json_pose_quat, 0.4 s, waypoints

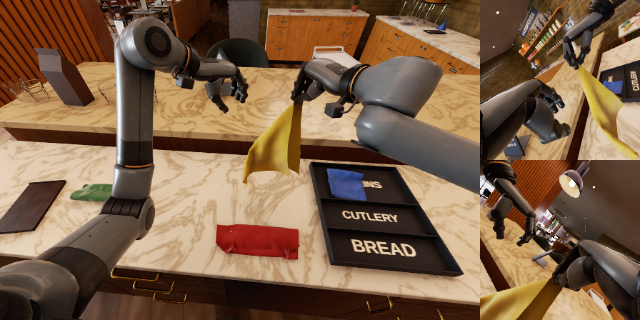R 588 -90 414, 49 28 -83, 72 40 56, 0, tips 14 41 124, 24 48 124, 6 50 125, -13 48 121. L 581 72 392, 20 -22 -95, -64 70 -30, 34, tips 17 -22 123, 26 -72 125, 6 -72 125, -15 -69 121. Base. Head 6 46. Camera 131 8 644, 69 7 -72, 10 -100 0
{"right": {"position": [0.588, -0.090, 0.414], "rotation": [0.145, 0.484, 0.825, 0.255], "gripper": 0.000, "thumb": [0.014, 0.041, 0.124], "index": [0.024, 0.048, 0.124], "middle": [0.006, 0.050, 0.125], "ring": [-0.013, 0.048, 0.121]}, "left": {"position": [0.581, 0.072, 0.392], "rotation": [0.055, -0.358, 0.921, -0.141], "gripper": 0.034, "thumb": [0.017, -0.022, 0.123], "index": [0.026, -0.072, 0.125], "middle": [0.006, -0.072, 0.125], "ring": [-0.015, -0.069, 0.121]}, "base": [0.000, 0.000, 0.000], "head": [0.098, 0.799]}

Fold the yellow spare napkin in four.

{"right": {"position": [0.588, -0.090, 0.415], "rotation": [0.146, 0.483, 0.825, 0.255], "thumb": [0.021, 0.072, 0.109], "index": [0.022, 0.031, 0.116], "middle": [0.006, 0.039, 0.120], "ring": [-0.012, 0.048, 0.121]}, "left": {"position": [0.581, 0.068, 0.384], "rotation": [0.057, -0.358, 0.921, -0.143], "gripper": 0.035, "thumb": [0.017, -0.021, 0.123], "index": [0.025, -0.074, 0.124], "ring": [-0.015, -0.073, 0.121]}, "base": [0.000, 0.000, -0.001], "head": [0.095, 0.799]}
